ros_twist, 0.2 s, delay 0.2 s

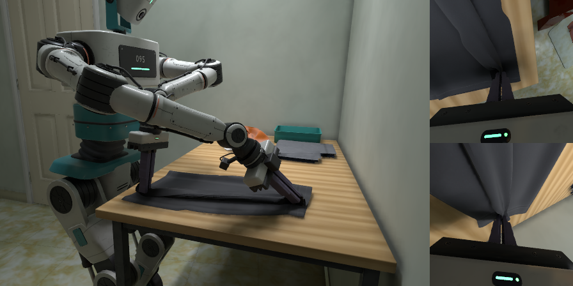R 686 -82 811, 57 44 -69, 5 82 57, 4. L 271 -175 805, -6 -13 -99, -7 -99 13, 4. Base. Camera 740 -836 1120, -35 91 -22, 93 36 2

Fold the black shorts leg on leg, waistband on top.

right_twist: {linear: {x: -0.003, y: 0.010, z: 0.027}, angular: {x: -0.10, y: 0.02, z: 0.01}}
right_gripper: {position: 0.002}
left_twist: {linear: {x: -0.001, y: 0.033, z: 0.069}, angular: {x: 0.02, y: -0.06, z: 0.00}}
left_gripper: {position: 0.000}
cmd_vel: {linear: {x: 0.000, y: 0.000}, angular: {z: 0.00}}
